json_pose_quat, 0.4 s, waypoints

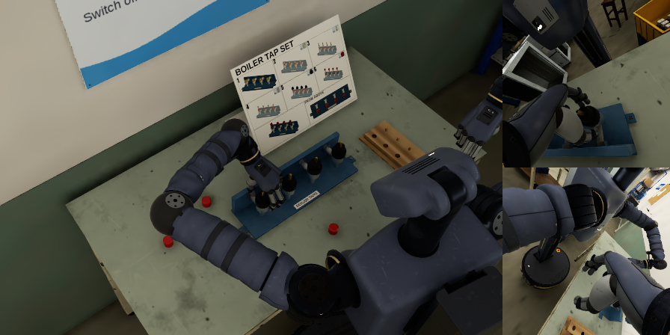R 231 -330 1092, 0 0 -100, -34 94 0, 53, tips 15 13 124, 24 81 125, 6 81 125, -10 40 66, -22 39 60. L 435 144 908, 0 1 -100, 88 48 0, 52, tips 15 -13 124, 24 -80 125, 6 -80 125, -10 -40 63, -22 -40 57. Base. Camera -253 512 2139, 53 -25 -81, -43 -90 0
{"right": {"position": [0.231, -0.330, 1.092], "rotation": [0.001, 0.173, -0.985, -0.002], "gripper": 0.053, "thumb": [0.015, 0.013, 0.124], "index": [0.024, 0.081, 0.125], "middle": [0.006, 0.081, 0.125], "ring": [-0.010, 0.040, 0.066], "little": [-0.022, 0.039, 0.060]}, "left": {"position": [0.435, 0.144, 0.908], "rotation": [0.002, -0.511, -0.860, -0.002], "gripper": 0.052, "thumb": [0.015, -0.013, 0.124], "index": [0.024, -0.080, 0.125], "middle": [0.006, -0.080, 0.125], "ring": [-0.010, -0.040, 0.063], "little": [-0.022, -0.040, 0.057]}, "base": [0.000, 0.000, 0.000]}

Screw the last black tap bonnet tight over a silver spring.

{"right": {"position": [0.230, -0.330, 1.092], "gripper": 0.054, "little": [-0.021, 0.039, 0.060]}, "left": {"position": [0.436, 0.144, 0.908], "rotation": [-0.003, -0.109, -0.994, -0.004], "gripper": 0.051, "index": [0.024, -0.081, 0.125], "ring": [-0.010, -0.041, 0.065], "little": [-0.022, -0.039, 0.058]}}
